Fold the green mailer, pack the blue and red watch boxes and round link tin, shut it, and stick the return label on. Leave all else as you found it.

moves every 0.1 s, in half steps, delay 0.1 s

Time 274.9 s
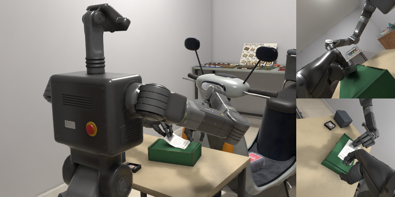C512 R548628611509600497409510541030t515524624i524569625m506569625r490540566l479539560e569590530 L519630625552561441459579546000t514458623i523447625m506447625r490457556l478458551e421596635

R458522515 L494516501
R476522509502500499500 L497510499
R490522502
R496514502
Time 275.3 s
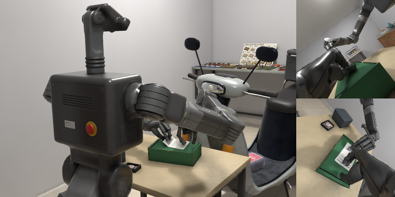C512 R542633614510599497409510541030t515524624i524569625m506569625r490540566l479539560e567592532 L518632625552562441459579546000t514459624i523447625m506447624r490457556l478458551e422597634

R499510498
R499506498
hold
Ri500501501m500502501
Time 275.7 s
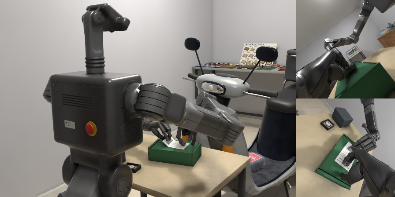C512 R542634614510600498409510541029t515524624i524568625m506568625r490540566l479539560e567592533 L518632625552562441459579546000t514459624i523447625m506448624r490457556l478458551e422597634

Ri500502501
Rm501503501 Li499506498m500502500
R501506497 Lt500495499i500504499m500501500
R501508497m501503501 L499498498t500499500i500501500m500499500
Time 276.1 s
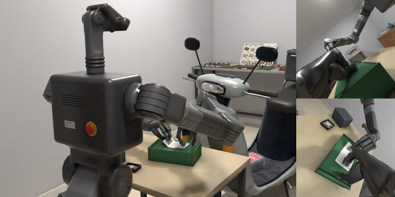C512 R542634614509600498409509541030t515524624i524568625m507569625r490540566l479539560e567592533 L519632625552562441459579546000t514460624i524447626m506449624r490457556l478458551e422597634

Ri500503500 Lt500501500i500499500
Rm500503501 L499496498i499498500m500498500
Lt500502499i500497499m500497500
R501508497 L499496498t500502499i500497499m500496500
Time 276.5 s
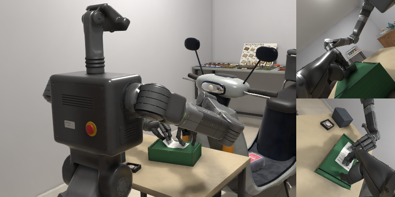C512 R542634614509600498409509541030t515524624i524568625m507569625r490540566l479539560e567592533 L518632625552562441459579546001t514462624i523445625m506447624r490457556l478458551e422597634

Ri499503501 L499496498t501507500i500493500m500493501r500502502l500501501
L498494501t501507500m500493501r500502506l501502505
Lt501507500r500500505l500502504
Rm499503502 L496496502t501504500r500501503l501502504
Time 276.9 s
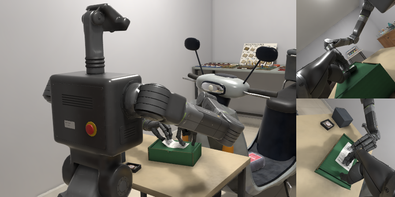C512 R542634614509600498409509541030t515524624i523569625m507569625r490540566l479539560e567592533 L519632625552562441459579546016t515470624i523438625m506439625r490459561l478460555e422597634

Ri500504501 L493496503m500499500r500500502l501502503
L489494505t501501500r500500502l501501503
Ri501503501 L485494507r500500502
L482494508t502499500r500500502
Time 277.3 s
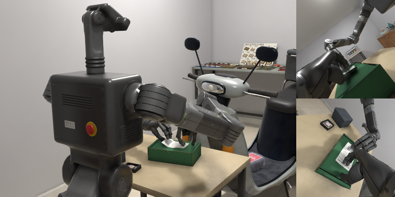C512 R542634614509600498409509541032t515524624i523571626m506571626r490540566l479539560e567592533 L517631625552562441459579546019t514472624i523438625m506438625r490459563l479462558e421597634

Rm500501501 L475494512r500500502l500500501
Ri501500500m500499501 L464490517t503497500r500500502l500500501
Ri501497500m501498500 L455488521
Ri500495499 L449490523t504496499l500499501
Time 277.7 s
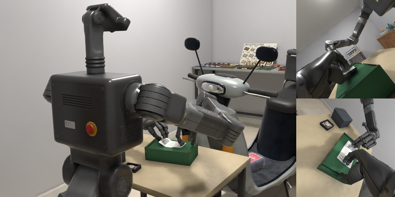C512 R541634615509600498409508541034t515524624i524574626m506571626r490540566l479539560e567592533 L511630628552562441459579546019t514472625i523438625m506438625r490459565l479461559e416596635

Ri500495499m501498499 L456492520t503496499
Ri499494499
Rm500499500 L496498502t499499500
Ri499494500
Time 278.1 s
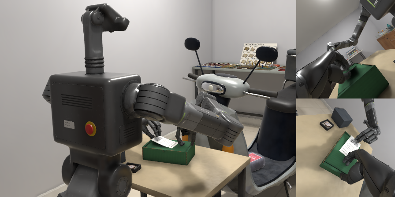C512 R541634615509600498409509541032t515524624i524572626m507569625r490540566l479539560e567592533 L505630631552561441459579546015t517468624i523438625m506438625r490459566l478461560e411595636

hold
Ri499493499 Lt499500500
Ri499492499
R499500498498498496500
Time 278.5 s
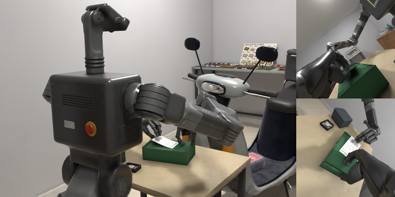C512 R541634615509600498409509541029t515524624i523567625m507569625r490540566l479539560e567592533 L506630631552562441459579546015t516468624i523438625m506438625r490459566l478461560e412595636

R489490505498496496500 Lt499501500
R465484514499496498500i500503500
R441480520i501504500 Lt499501501
R431490523i501504500
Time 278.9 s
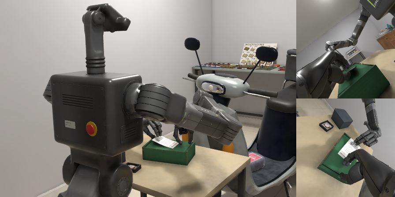C512 R535632617510599498409510539029t515524624i523567625m507569626r490540566l479539560e565592537 L506630631552562441459579546016t515469624i523438625m506438625r490459566l478461560e412595636

R437502520
R459514512 L499498498503498501500
R484518503 L501498497503496503500
R499518498 L501500497503496503500
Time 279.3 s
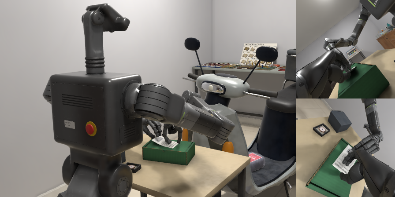C512 R525634621510599498409510539029t515524624i524568625m507568625r490540566l479539560e561594541 L506630631553563443458578546016t514469625i523438625m506438625r490459566l478461560e410595636

R503518497m500502500 L501500497503498503500t500500499
R503518497i500502501 L501502497507500506500
Rm500504501 L501500497510500508500t501500499
L499500498515500513500
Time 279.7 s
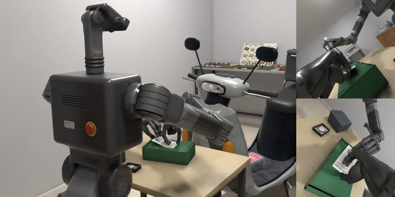C512 R525634621509600499408509539028t515524624i524566624m506567624r490540566l479539560e560594541 L506630631550568446454574550016t514469624i523438625m506438625r490459566l478461560e409593637

Ri500505502m500504502 L497502499516500517500
Rm500505502 L496502502520500519500
Ri500506502 L494500501520500519500
Ri500507502m500505502 L489498505519500518500
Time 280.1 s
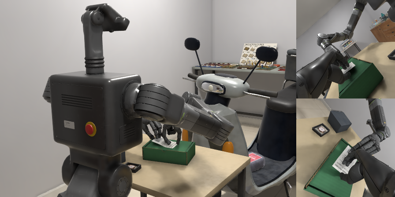C512 R525634621509600499408509539028t515524624i524566625m506568625r490540566l479539560e560594541 L505631631541580456445560559016t515469624i523438625m506438625r490459566l478461560e407587640

Rm500505502 L485498507518500516500
Ri500508502m500505502 L482498508515500513500
Rm500506502 L477496513509500509500
R505518497i500508502 L472496515501500502500
